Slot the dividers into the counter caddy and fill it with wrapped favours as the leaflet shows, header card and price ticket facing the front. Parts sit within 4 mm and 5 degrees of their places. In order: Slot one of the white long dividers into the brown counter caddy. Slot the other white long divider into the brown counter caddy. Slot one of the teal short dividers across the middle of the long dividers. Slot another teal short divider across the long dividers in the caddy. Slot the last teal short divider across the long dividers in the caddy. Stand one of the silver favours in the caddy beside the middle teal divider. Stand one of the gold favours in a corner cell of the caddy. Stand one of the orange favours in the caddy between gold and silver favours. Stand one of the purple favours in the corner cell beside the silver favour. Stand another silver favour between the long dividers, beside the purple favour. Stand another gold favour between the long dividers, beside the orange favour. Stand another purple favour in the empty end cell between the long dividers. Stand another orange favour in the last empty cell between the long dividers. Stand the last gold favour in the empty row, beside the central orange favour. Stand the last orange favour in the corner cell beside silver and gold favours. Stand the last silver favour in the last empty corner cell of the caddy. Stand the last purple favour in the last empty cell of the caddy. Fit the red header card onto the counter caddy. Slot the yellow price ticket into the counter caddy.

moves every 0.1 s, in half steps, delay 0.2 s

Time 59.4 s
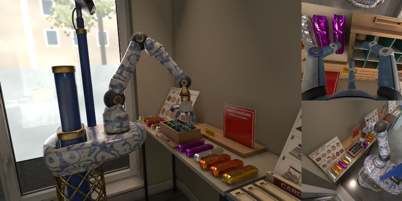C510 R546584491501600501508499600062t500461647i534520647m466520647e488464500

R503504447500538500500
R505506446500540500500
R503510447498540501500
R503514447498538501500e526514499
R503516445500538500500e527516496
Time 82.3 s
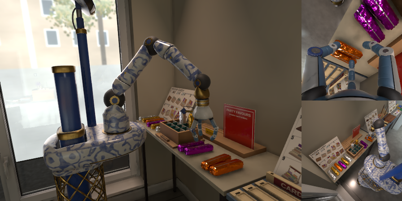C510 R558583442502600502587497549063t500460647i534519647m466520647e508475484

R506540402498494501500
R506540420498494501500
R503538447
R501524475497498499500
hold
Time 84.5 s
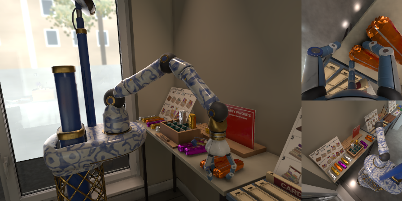C510 R561606413501600500585499553063t500460647i534519647m466520647e521495465

Ri496498501m504498501
hold
Ri496498500m504498500
Ri495497500m505497500
Ri494497499m506497499
Rm506497499
hold
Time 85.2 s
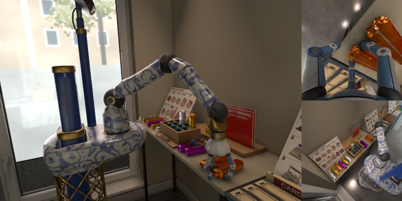C510 R561606413501600500585499553056t500460647i530516648m470517648e521495465

hold
R500480500m505499499
R500456500
R498426501
R498408501
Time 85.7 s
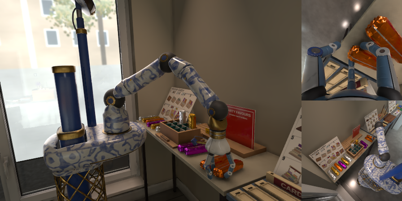C510 R561602413501600500585499553054t500460647i529516648m471515648e520493466

R500396500
R500394500e472460520
R499392503
R498396514
R490418543501502502500
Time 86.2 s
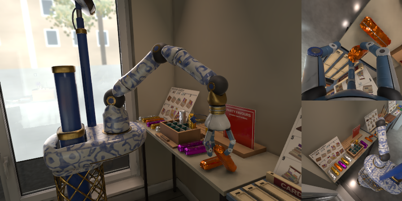C510 R561575413501600500585499553054t500460647i529516648m471515648e512481471

R481442576501504502500
R477464595501506502500
R476476603
R474480603501504502500e447462557
R473482606501506502500
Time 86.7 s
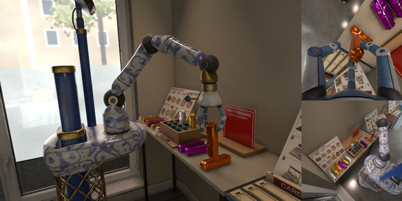C510 R556561432501600500586499550054t500460647i529515648m471515648e499468482

R475482605501506502500
R474482603501504502500
R475482605501504502500
R475484605501506502500
R474482603501506502500
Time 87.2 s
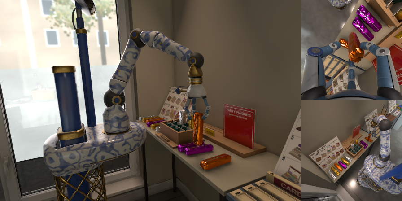C510 R550556459501600500589499546054t500460647i529515648m471515648e483460492

R474482603503504501500
R476484603503504501500
R476486598501504502500
R477488595500504500500
R477490591502504499500
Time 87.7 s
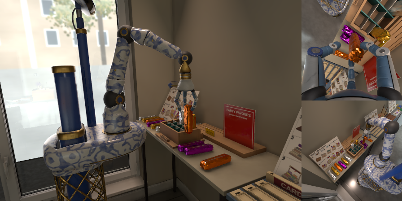C510 R543552486501600500591499542054t500460647i529515648m471515648e469455493

R478492588503504501500
R481492585501504502500
R483494575501504502500
R485496561503504501500
R491498536
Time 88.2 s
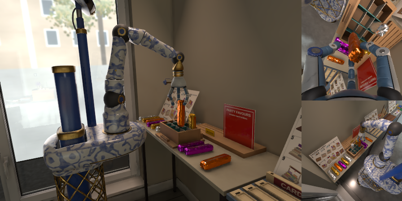C510 R538550509501600500592499539054t500460647i529515648m471515648e465454493

R497498512
R500498500500500500500
hold
hold
R513500505
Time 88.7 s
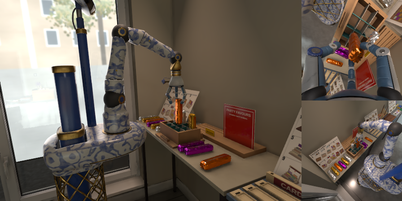C510 R537550513501600500593499537054t500460647i529515648m471515648e464454494

R527500509e517508530
R533500513e519510535
R530498512
R529498510
R532500511
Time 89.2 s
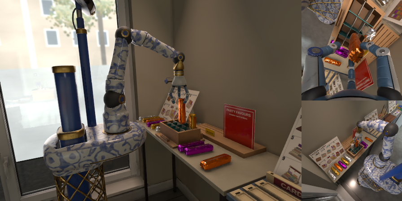C510 R542550516500600500593500538054t500460647i529515648m471515648e468456500

R532502511
R529504510
R521514507
R512528506
R503540501503500496500
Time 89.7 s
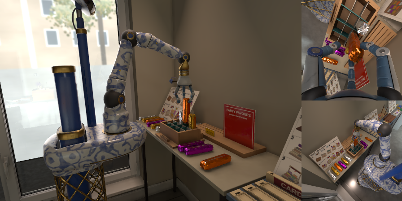C510 R550551518500600500593500538054t500460647i529515648m471515648e475460506

R497546499502500495500
R492552497503500492500
R490552498503500492500
R492534497504500494500
hold
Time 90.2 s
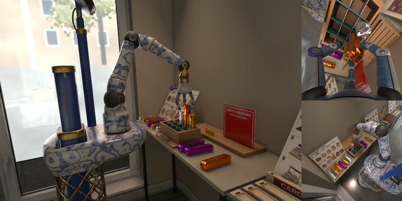C510 R549564518505600502593495537054t500461647i529515648m471515648e476461508

hold
hold
hold
hold
Ri498500500m502500500
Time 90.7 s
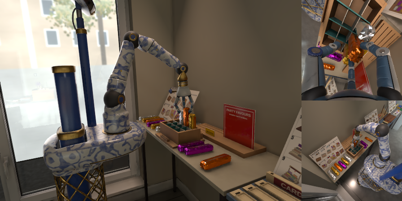C510 R549565518506600503592493537054t500461647i529515648m471515648e476461507

R497500499i499500500m501500500
Rt500499500i501500500m499500500
R497496499t500498500i501501500m499501500
R497474499t500497500i502501500m498501500
R495456503t500496500i502502500m498502500
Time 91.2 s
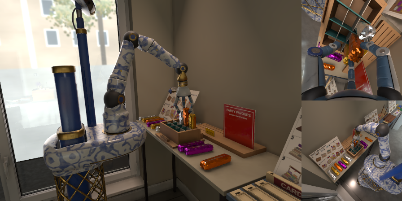C510 R549565518506600503592493537057t500460647i531516648m470516648e476460507

R476466523t500498500i505504499m495504499
R456490548499500503500t500501500i504503499
R442516568t500503500i502502499m498502499
R433532577t500504500i500501499m500501499e475500521
R428538581499500503500
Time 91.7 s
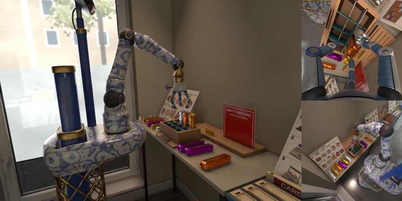C510 R541560527505600503593494537065t500458647i535519647m465519648e469458505

R427540579
R430542576499500503500
R431544578
R431544578501500502500
R431544578
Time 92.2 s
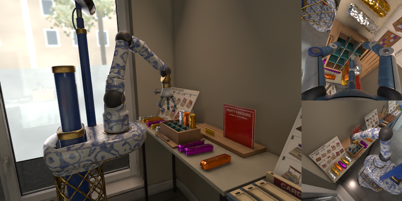C510 R522571548504600501593496537063t500461647i534520647m466520647e464459513

R431544578501500502500
R431544578499500503500
R429544579
R431544578501498502500
R432544580502498504500e473534555
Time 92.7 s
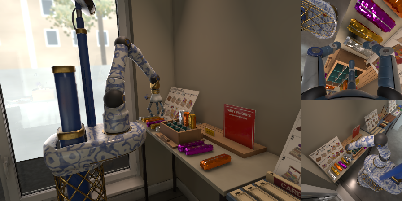C510 R504583568502600500593498537063t500461647i534520647m466520647e460465526

R435544576
R446544559
R464540540
R483524519
hold
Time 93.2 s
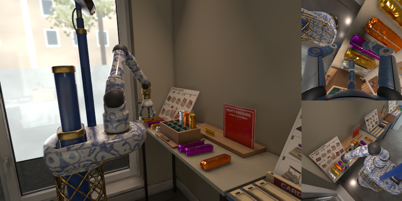C510 R489595585501600500593499538063t500461647i534520647m466520647e454474539

hold
hold
hold
R503514501
R504530500
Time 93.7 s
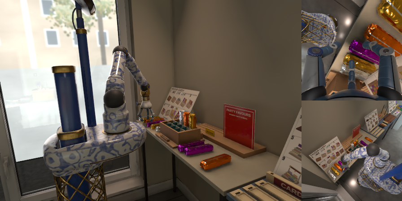C510 R488596586501600501593499538063t500461647i534520647m466520647e454474540

R504536500
R503532501
R500528500
R500524500
R499516498
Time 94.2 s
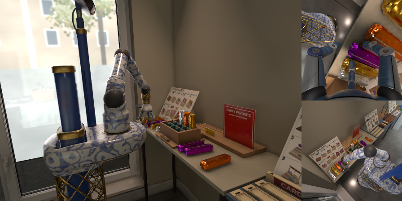C510 R489604586501600501593499538062t500461647i534520647m466520647e456479544

hold
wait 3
Ri496498501m504497501
Ri497498501m503498501
Ri497498501m503498501
Ri496498500m505497500
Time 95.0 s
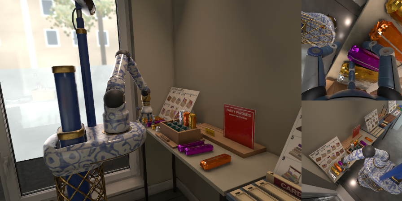C510 R488606586501600501593499538060t500461647i533519647m467519647e457480545

Ri495497500
Rm505497499
Ri495498500m506497499
hold
Rm506499499
Ri495499499
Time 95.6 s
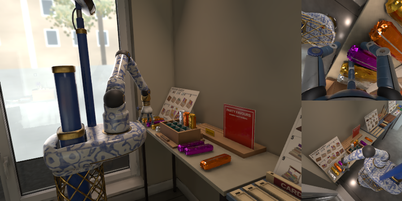C510 R489606586501600501593499538054t500461647i530516648m471515648e457480545

hold
hold
R500478500
R500454500
R500426500
R500406500
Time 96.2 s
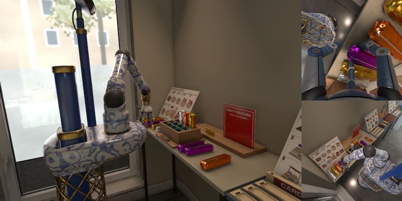C510 R489601586501600501593499538054t500461647i530516648m472515648e456477543

R502392499
R502390499
R506390495
R514396487
R536416465
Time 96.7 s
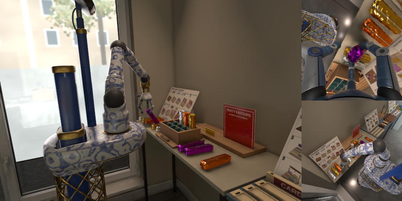C510 R489574586501600501593499538054t500461647i530516648m472515648e452466528

R556440442e511476455
R570458429
R572466423
R574470422
R575472421
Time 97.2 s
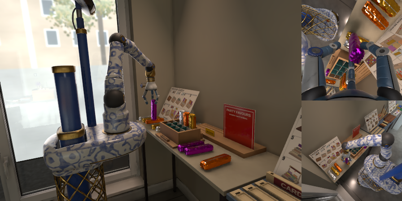C510 R503559571501600501593499538054t500461647i530516648m472515648e456459515

R574472424
R573474425
R570478429
R566482430
R557484439
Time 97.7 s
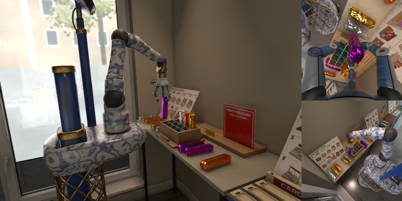C510 R522552551500600501592499538054t500461647i530516648m472515648e461457507

R546488453
R525494474
R509498491
hold
R500500500
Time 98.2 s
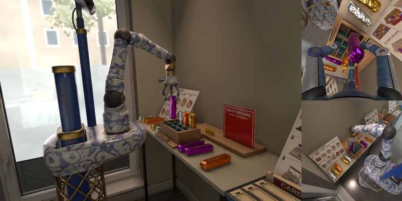C510 R532550541501600501592499538054t500461647i530516648m472515648e464457506

hold
hold
hold
R513500505
R525502510
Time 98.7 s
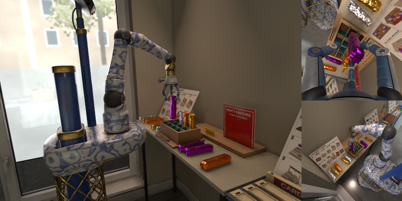C510 R532550541501600501593499538054t500461647i530516648m472515648e464457506

R532504511
R530504512e517516534
R529506510
R526512512
R519522507
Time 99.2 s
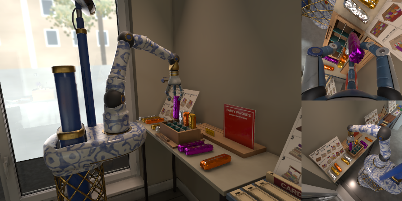C510 R539551544500600500593499538054t500461647i530516648m472515648e468460513

R507532501
R495542498503500492500
R487548495506500486500
R483548493507500483500
R484544494506500484500
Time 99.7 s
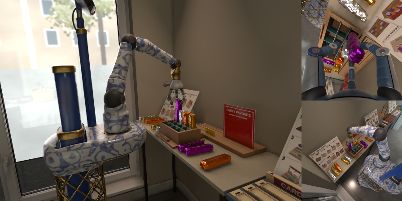C510 R541560544505600502592494538054t500461647i530516648m472515648e470462516

R489528496504500489500
hold
R500500500
hold
hold
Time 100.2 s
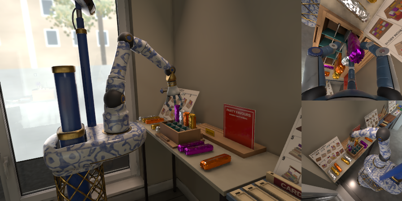C510 R539566544513599505592486537054t500461647i530516648m472515648e467460514

hold
Ri497500500m503500500
R497500499i499500500m501500500
Rt500499500i501500500m499500500
R496496497t500498500i501501500m499501500
R497476499t500497500i502501500m498501500
R495456504t500496500i502502499m498502499
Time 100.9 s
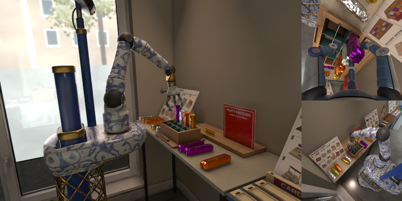C510 R538566544513599505592486537056t500461647i531516649m471516648e467460513

R485456519t500498500i504503499m495503499
R472472538499500503500t500501500m496503499
R455500559t500503500i502502499
R443524576499500503500t500503500i500501499
R435534582499500503500
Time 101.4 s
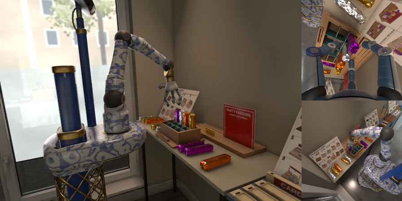C510 R534558549512599505592487537064t500458647i535519648m466519647e463458511

R434536583498500505500e480518552
R435536582t500501500m501500500
R436536584500500504500
R436534584
R435534582500500504500
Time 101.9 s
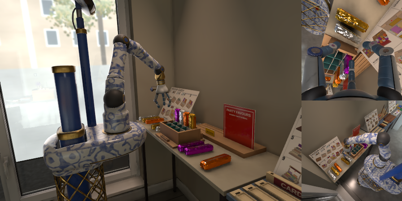C510 R517568570509600503592490537063t500460647i534519647m466519647e458463524

R435536582
R435536582500500504500
R437534581
R435534582500500504500e474544552
R435534582
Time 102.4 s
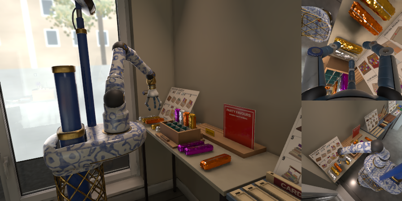C510 R500577592506600502593494537062t500461647i534519647m466519647e454472538

R435536582502500504500
R437536581502500504500
R438534583500500504500
R436534584
R441536580501500502500
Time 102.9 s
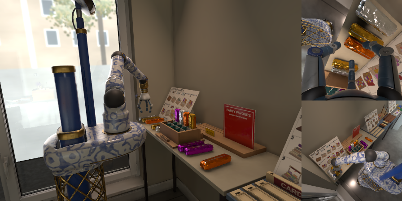C510 R483586614503600501593497537062t500461647i534519647m466519647e448487551

R452538561502500504500
R469534542
R486520522
hold
hold
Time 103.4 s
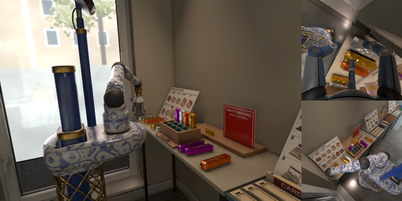C510 R470595630500600500593500537062t500461647i534519647m466519647e446500559

hold
hold
hold
hold
R505514502
R509530505
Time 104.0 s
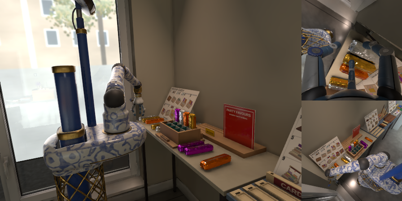C510 R470596630500600501593500537062t500461647i534519647m466519647e446500559

R506536504
R503530501
R502528499
R501524502
R500514500
